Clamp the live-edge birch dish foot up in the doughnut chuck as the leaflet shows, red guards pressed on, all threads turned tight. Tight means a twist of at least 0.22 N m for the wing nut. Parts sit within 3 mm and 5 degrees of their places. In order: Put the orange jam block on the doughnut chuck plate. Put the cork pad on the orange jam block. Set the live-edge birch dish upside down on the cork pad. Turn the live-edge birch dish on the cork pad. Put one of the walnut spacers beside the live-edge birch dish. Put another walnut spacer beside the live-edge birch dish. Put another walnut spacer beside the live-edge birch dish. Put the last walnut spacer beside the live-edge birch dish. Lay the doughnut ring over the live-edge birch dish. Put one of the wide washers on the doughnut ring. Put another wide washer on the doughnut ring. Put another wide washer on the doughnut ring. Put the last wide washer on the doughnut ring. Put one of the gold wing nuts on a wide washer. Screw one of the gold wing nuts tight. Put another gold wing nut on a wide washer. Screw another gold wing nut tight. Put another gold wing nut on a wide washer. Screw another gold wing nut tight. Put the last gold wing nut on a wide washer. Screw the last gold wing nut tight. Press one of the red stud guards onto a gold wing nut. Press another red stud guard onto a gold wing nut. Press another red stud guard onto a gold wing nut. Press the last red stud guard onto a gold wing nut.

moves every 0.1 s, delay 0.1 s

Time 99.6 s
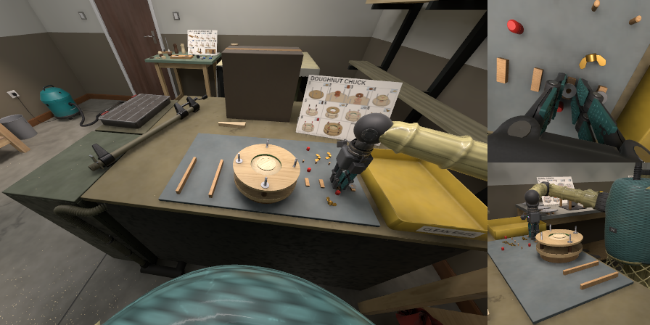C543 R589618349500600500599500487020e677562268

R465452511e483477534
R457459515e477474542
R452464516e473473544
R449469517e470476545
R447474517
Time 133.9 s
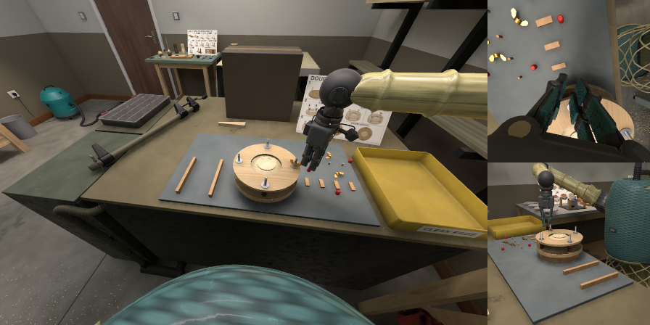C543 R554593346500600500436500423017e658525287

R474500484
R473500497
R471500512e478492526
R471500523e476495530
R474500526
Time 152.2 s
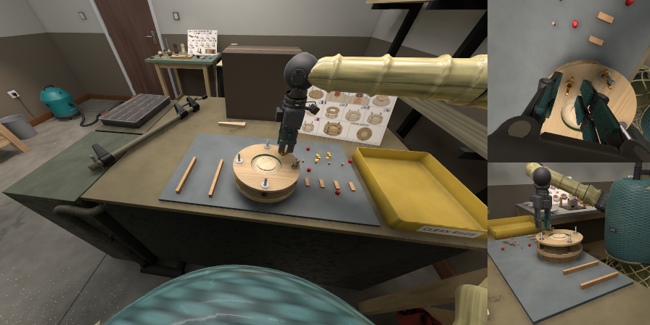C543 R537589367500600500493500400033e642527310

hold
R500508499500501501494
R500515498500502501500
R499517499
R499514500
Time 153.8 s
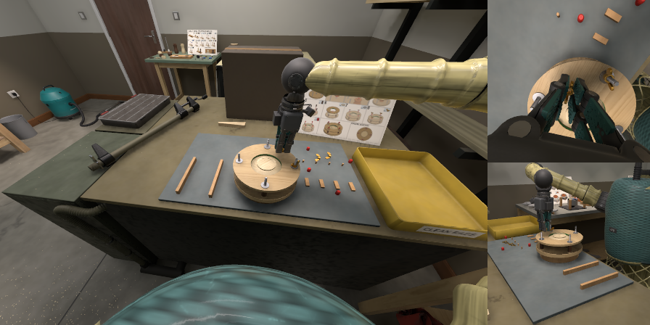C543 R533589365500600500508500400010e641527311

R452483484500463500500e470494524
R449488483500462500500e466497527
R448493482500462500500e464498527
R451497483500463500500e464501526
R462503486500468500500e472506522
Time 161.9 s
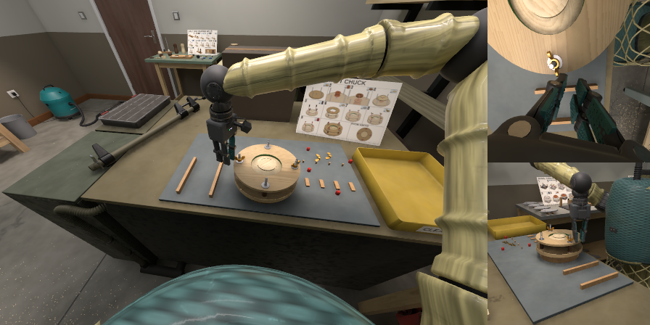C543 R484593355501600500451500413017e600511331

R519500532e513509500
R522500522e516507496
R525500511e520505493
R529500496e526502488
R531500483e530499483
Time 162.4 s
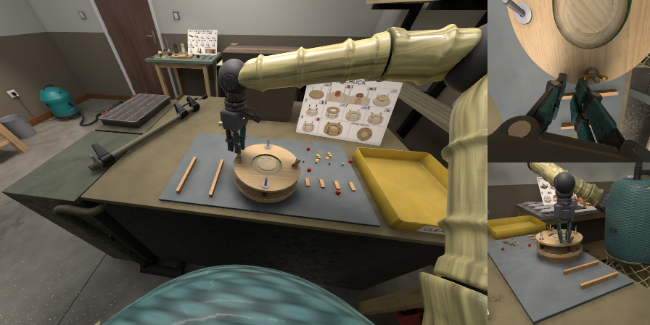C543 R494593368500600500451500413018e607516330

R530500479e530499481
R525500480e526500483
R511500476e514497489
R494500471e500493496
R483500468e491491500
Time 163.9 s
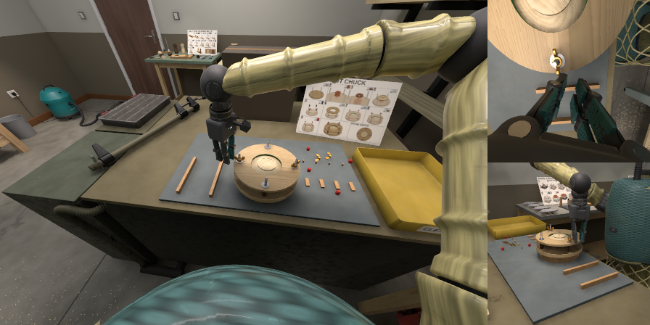C543 R484593357500600500451500413017e599512331

R520500531e513509499
R522500518e517506496
R526500504e523503491
R530500490e528500486
R532500482e531500482
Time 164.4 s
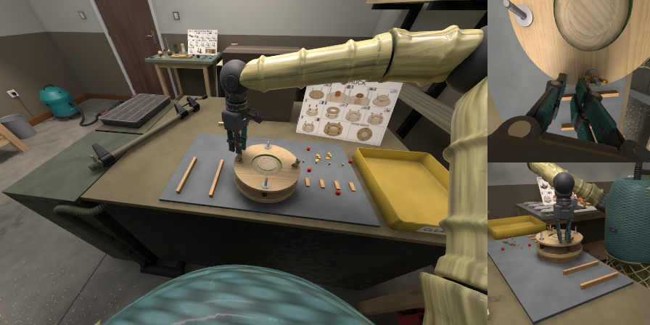C543 R495593368500600500451500413018e608516329

R529500479e529500482
R522500479e523499484
R505500475e508495491
R488500470e495492498
R480499467e488490502
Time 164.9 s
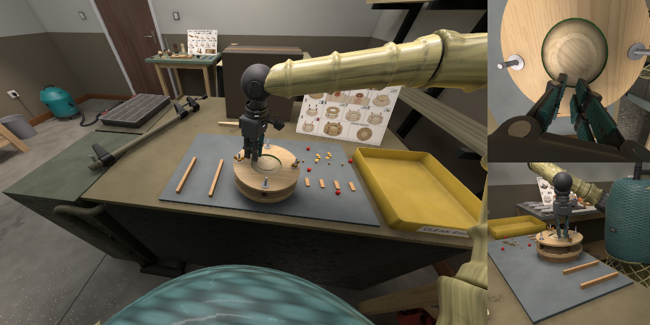C543 R507593357499600501451500413017e620515321

R479500470e486491504
R477500484e480493508
R472500500e474496513
R468500512e470499516
R468500517e470501516
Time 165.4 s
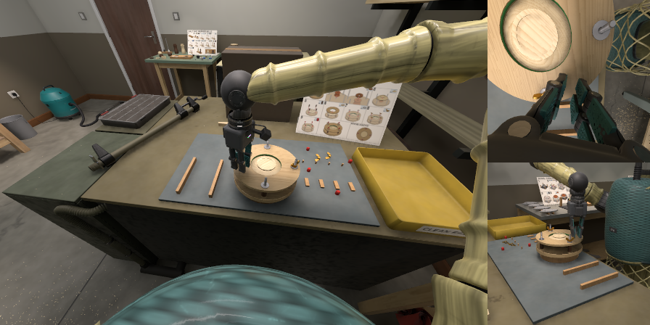C543 R495594347500600501451501413018e611510324

R473500520e474503514
R480500523e480504512
R492500529e490507509
R502500532e498508506
R504500521
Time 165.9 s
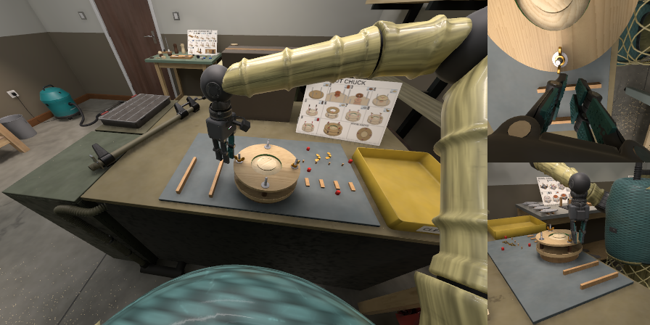C543 R484593358500600500451500413017e598512331

R502500507
hold
hold
R510500494500503500500
R520500488500506500500
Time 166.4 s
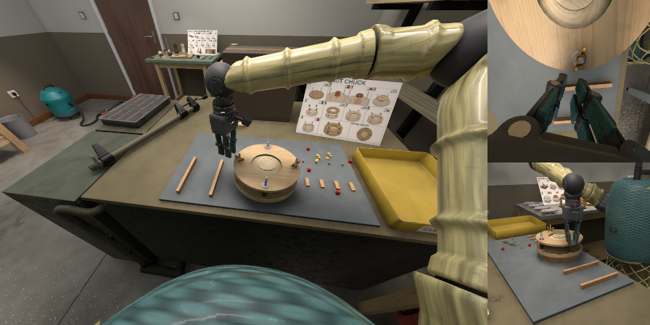C543 R485593364500600500451500413018e598513332

R524499485e524498488
R522499486500504500496e523499488
R514500491499520500500e512492488
R507500495499537500500e501483488
R501500498499545500500e493478488
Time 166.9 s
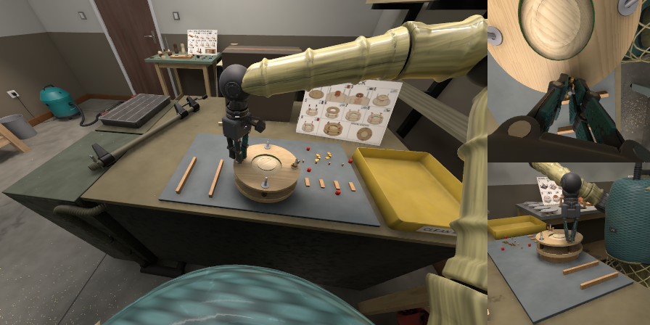C543 R495593357500600500436500423014e608511325

R500500499500548500500e490476488
R500499500500549500500
R499499500499549500500e487475487
R499499500499549500500e486477486
R499500500500549500500e485475485
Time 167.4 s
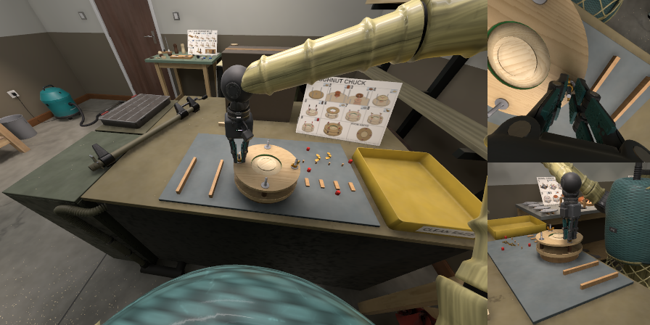C543 R496594357500600500400500502014e603498319

R499499500500549500500
R499499500500548500500e481473483
R499499500500549500497e480475482
R499499500500546501508
R499499500501528500500e487484488
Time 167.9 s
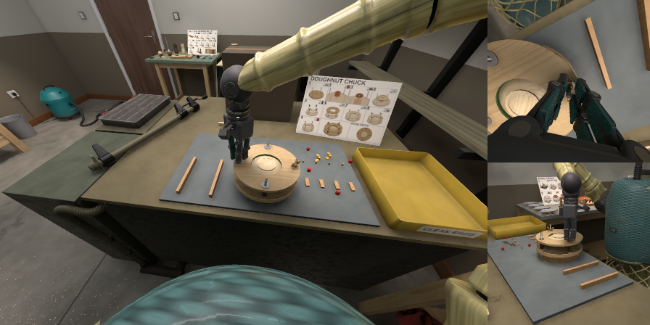C543 R496594357500600499441501581015e593484310

R499499500501511500500
hold
hold
hold
hold
R500499499499501500520
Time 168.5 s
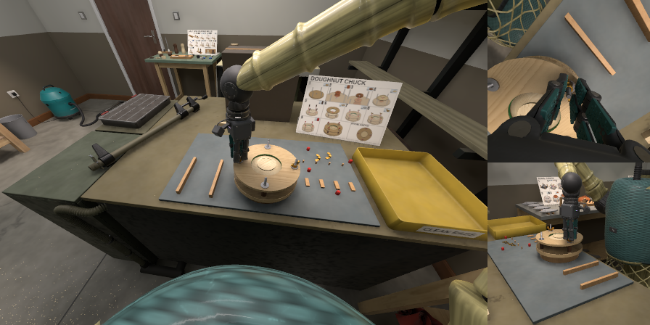C543 R496594357500600501463500593016e590480307

hold
R500499500500501500500
hold
hold
hold
R504480501500502500500
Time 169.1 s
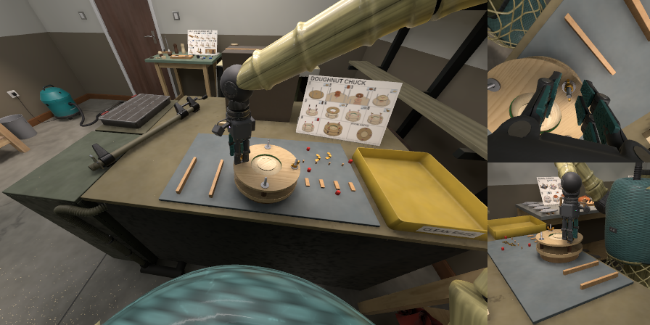C543 R496593357500600500463500593036e590480307

R511462504500505500505e513490481
R529465510500509500500e524494479
R546481517500513500505e531500481
R555493522500514500500e534504484
R556498521500512500503e532506487
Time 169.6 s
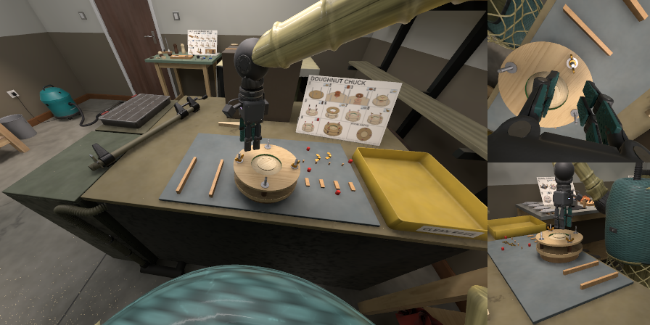C543 R508581362500600500476500597044e600477298

R556502521500512500500e530507488
R555506521500512499500e527509490
R555509521500511499500e525510492
R555511521500511499505e524511493
R555513521500512499500e522511494
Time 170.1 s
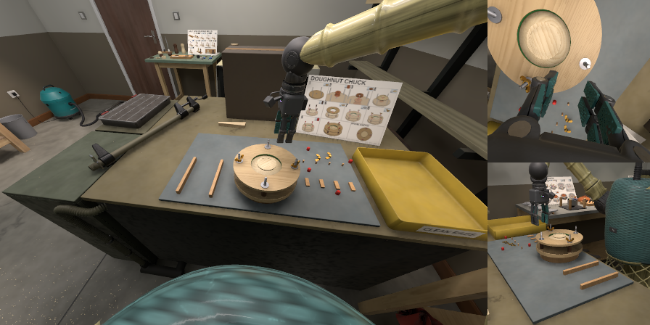C543 R538583373499600500498500600047e616482292

R554517521500512499500e521513496
R552521520500511499503e519513498
R551524519501511499500e517514500
R548530518501512499500e515515503
R543535517500513499500e512516507
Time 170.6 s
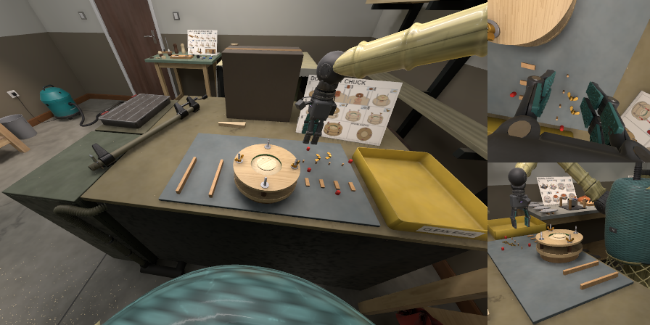C543 R567592384499600500520500598055e628490291

R533541513500512499500e507515512
R522542509500511499500e503513513
R510526504501507500500
R502509501
hold
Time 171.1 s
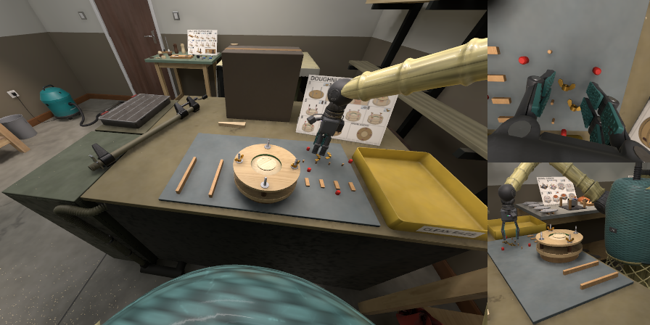C543 R582611390500600499539501592055e632498295

R499500499500500499500
R500501500500497499495
R500500499500485500500
R501499497500472500492e514512497
R502500495500466500500
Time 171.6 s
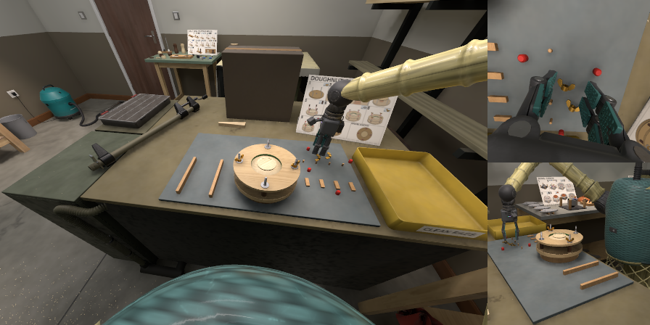C543 R582611390500600500530500595050e633498296

R501501495500464499495e517515497
R500502496500464499500e516516498
R501503496500465500495e515515498
R502505496500465500500e514515498
R501506497500465500500e512515499
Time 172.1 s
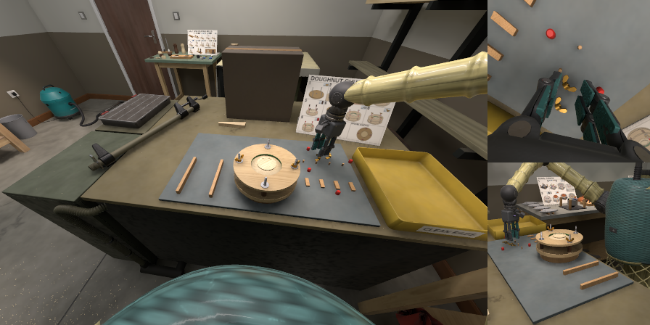C543 R583612387500600500465500594033e642506294

R500507498500465499500e511516501
R499507499500466499500e510515502
R500510499500472500500
R500513499500480500500
R500515500500489500500
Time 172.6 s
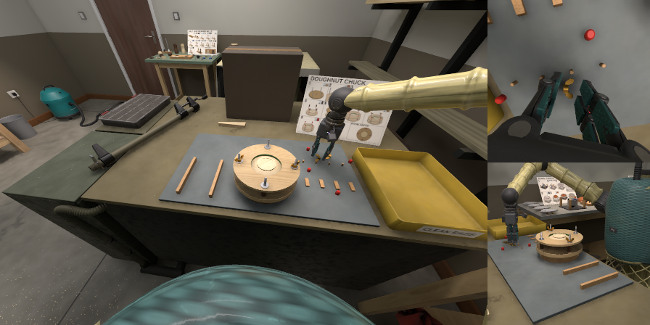C543 R583617386500600500416500555033e647515295

R499515500
R500510500
R500503500
hold
R499499500500500500478
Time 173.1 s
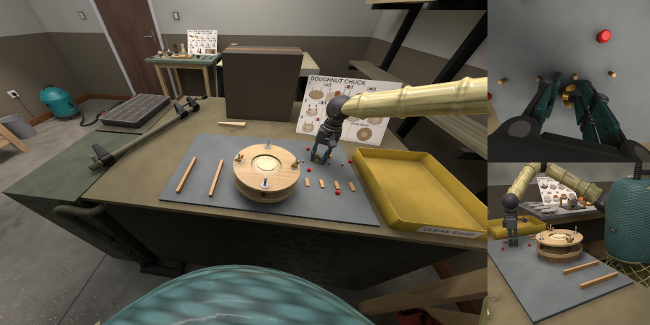C543 R583623386500600500411500547033e647517296

hold
hold
hold
hold
hold
R497482502e500496496
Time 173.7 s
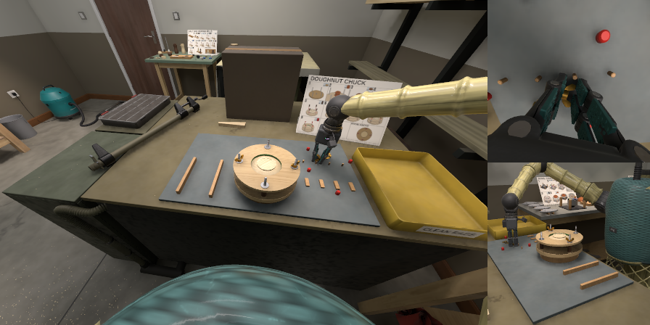C543 R583622386500600500411500547019e647517296

R493466505e496490496
R480472514e485488509
R469491522e475493526
R467513525e473501533
R473524520e478508530
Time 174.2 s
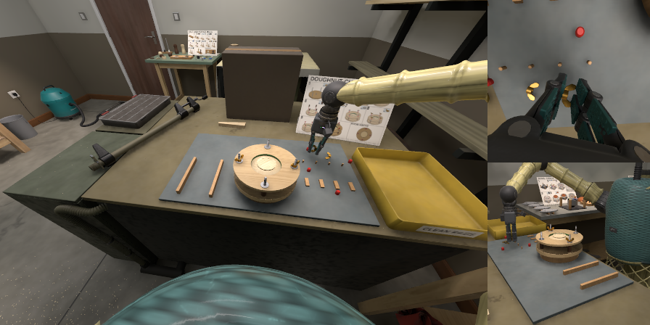C543 R576613392500600500412500547019e642513301

R485523511e489509518
R495516504e497507508
R500508500
hold
hold
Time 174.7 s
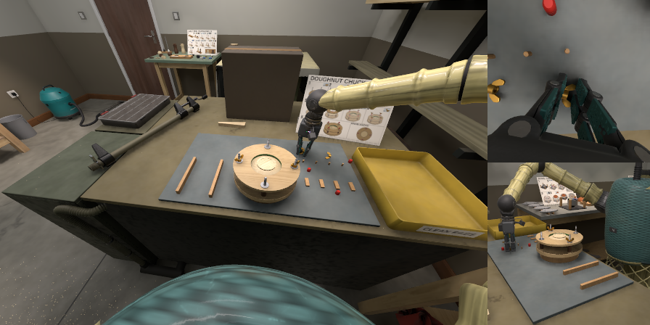C543 R568622398500600500411500547019e635516310

R499500499500500500517
hold
R500500500
hold
hold
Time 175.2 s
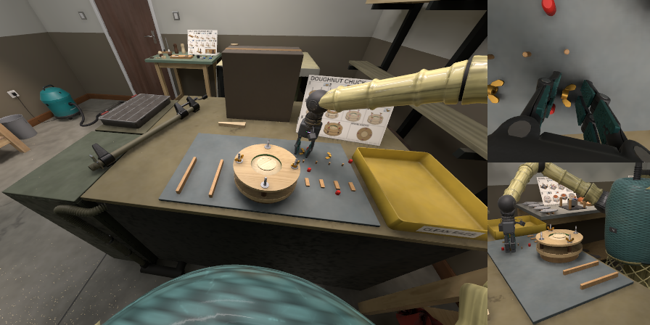C543 R568622398500600500411500547036e635516310

hold
R500488500500509500500
R500478500500519500507
R499479500500527500500e493483494
R498488501500533500511e491485497
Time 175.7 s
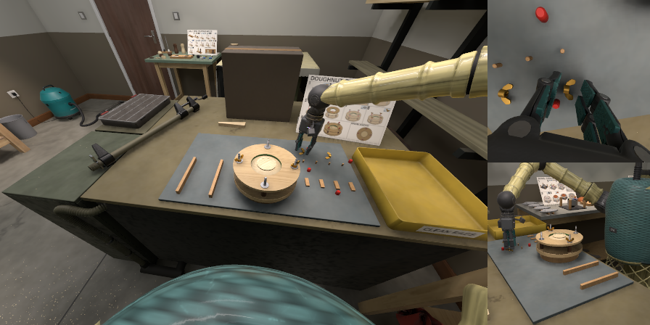C543 R569616398500600500422500562042e634513308

R499493502500537500500e488484498
R498493502500538500505e486484499
R497492502500537500500e485484500
R497495503500537501503e484484500
R498497504500537501500e482484501
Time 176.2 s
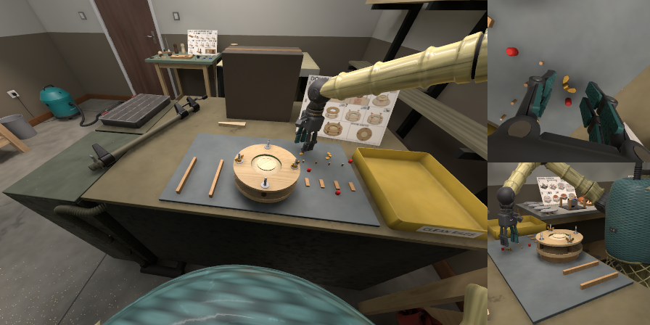C543 R568612399500600500480500598055e628504307

R498497504500537500500e481485502
R497497504500537500500e480485502
R498498503500534500500e482487501
R499500502500521500500
R500500501500507500500
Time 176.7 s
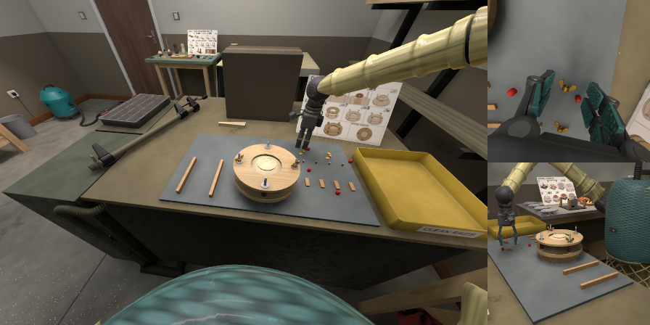C543 R567611401500600500545500590056e618496308

R500500500500501500500
hold
R499501500500501500496
R496510502500505500500
R493519504500509500500
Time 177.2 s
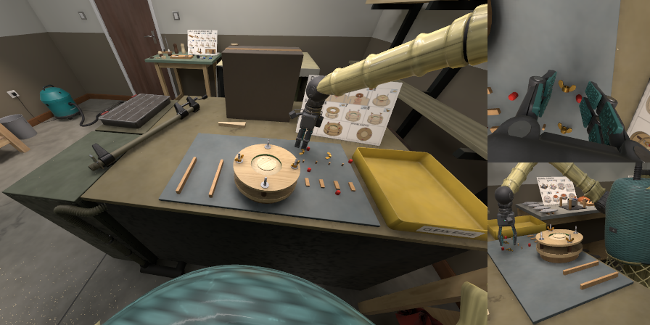C543 R567612401500600500549500587052e616495308

R494520504500507500500
R497516502e498506508
R500514500e502507506
R500513500e501506504
R499508500
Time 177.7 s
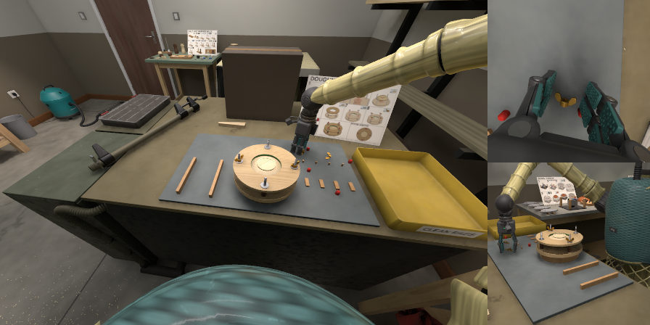C543 R565622402500600500555500583052e613498313

hold
R500499499
R500500499500501500479
R500500500
hold
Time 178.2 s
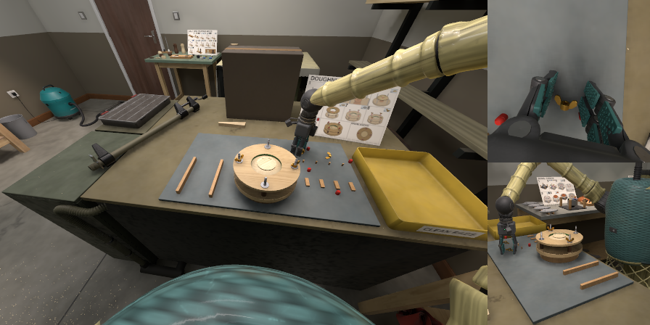C543 R565623402500600500556500583039e613499314

hold
hold
hold
R499483499504494506500
R497467497507489512500
R494461492510484519500e548503464
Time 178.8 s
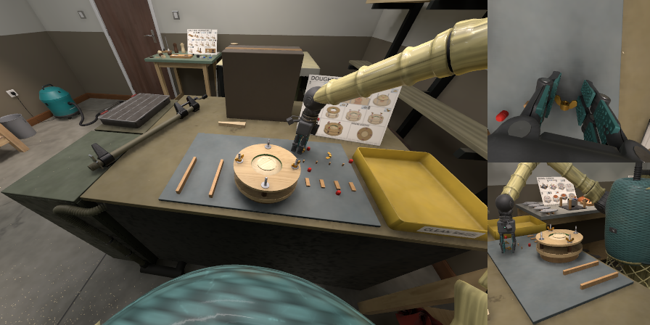C544 R565618402494600503551500586037e616498311

R489466489511480524500e552510462
R485470485509478528500e552520466
R483473480507477529500e551532473
R481475477505478530500e553549480
R480477475503478530500e551563488
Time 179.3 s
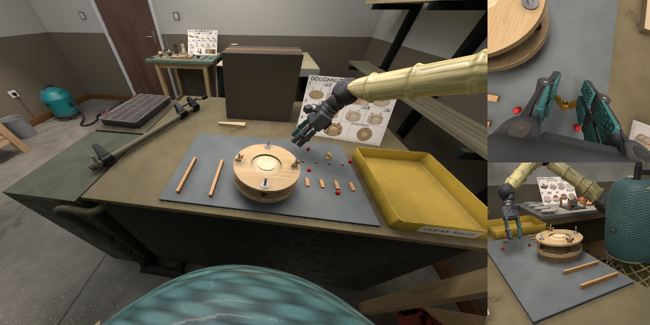C543 R557602394448585508515500599037e641506294

R480479474500478530500e542567497
R479481473498477531500e529562505
R478484472495477531500e517557513
R478486471493477530500
R479489472490477529500
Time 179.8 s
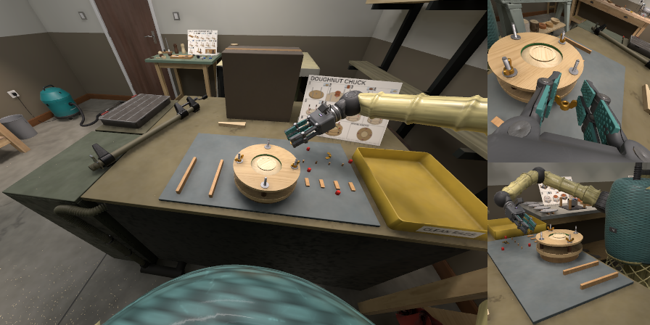C543 R546591379414545477474501597037e659536293

R481492474488478528500
R484499478487479526500
R489505484487481523500
R493510492491488514500
R496512497496495506500e494517511
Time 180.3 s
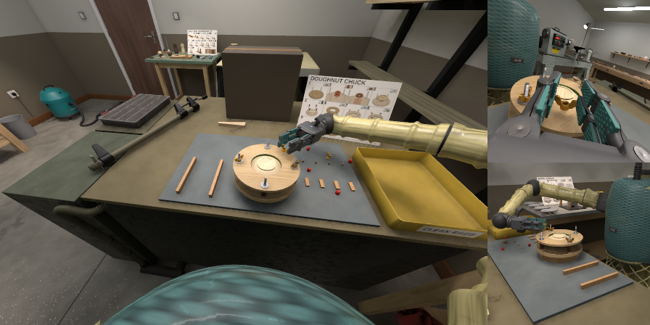C543 R538590368419497441441500581037e655557308

R499506498e499509503
R499502499
hold
hold
hold
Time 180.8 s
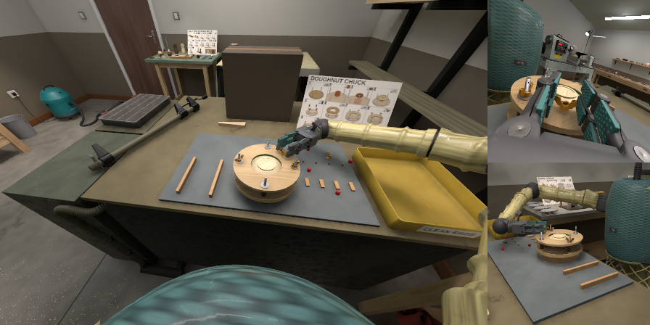C543 R538593367421494439439500579037e654562311

hold
R500500500500500499515
hold
hold
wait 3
R499490499505493495500
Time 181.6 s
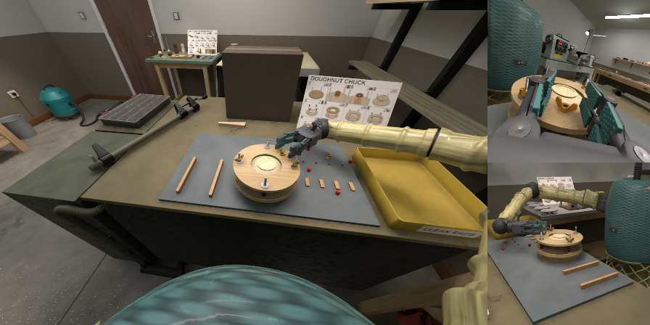C543 R538593367421495439439500579052e654561311

R500482499511485490495
R498484499517479485500
R499492498521475482496e466463524
R500496498523473483500e464465523
R500497499525472485497e466465518
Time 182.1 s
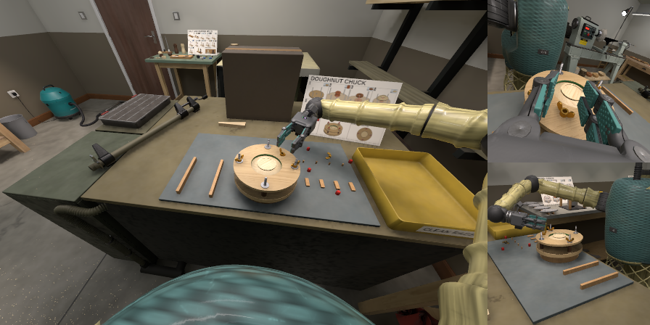C543 R538587367443524422419498559044e643548319

R499498499527472487500
R499498499528472490497
R499500499528472494500e483474501
R499502499529472497497
R498503500529473499500e499483492
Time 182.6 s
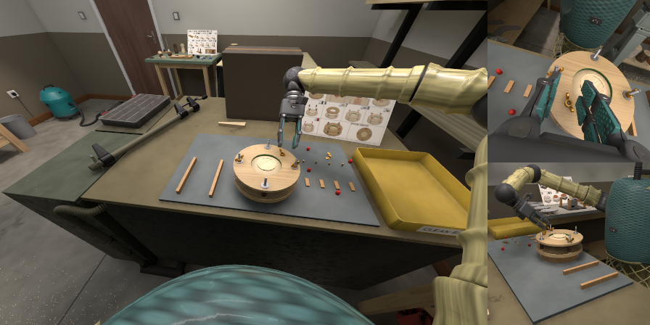C543 R539587366491570429401498511038e629531324

R498502500529473502500
R498502500529473506500
R498502500528473509500e523499480
R498502501526473511500
R498502501523475512500e532514477
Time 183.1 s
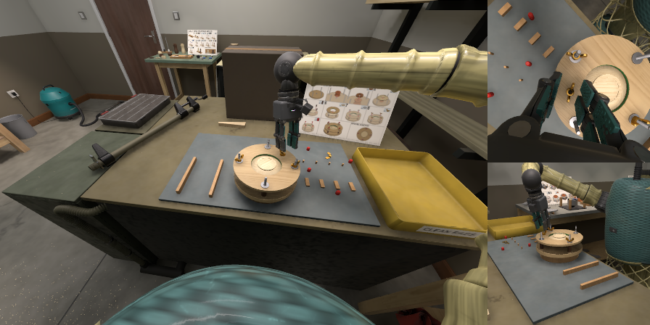C543 R538589366509597477408499460034e634525317

R498500500515485509500
R499500499505495504500
hold
hold
R499503499500512500495
